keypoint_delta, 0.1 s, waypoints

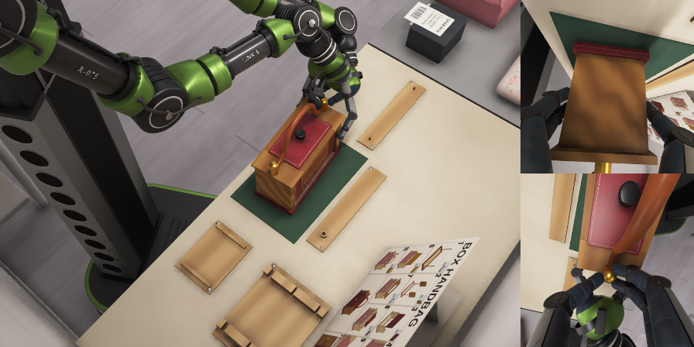R 107 1076 820, -1 100 0, -96 -1 29, 9, tips 0 -12 145, 12 15 146, -12 13 146. L 101 1168 818, -44 59 -68, 84 0 -55, 95, tips 0 57 146, 12 -56 146, -12 -56 146. Base. Camera 2039, -4 86 50, 100 4 0

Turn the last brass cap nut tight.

R499499500493501501511501500t500516493i500487495m500488495 L500500500488500509515502491t500490500i500509501m500507500
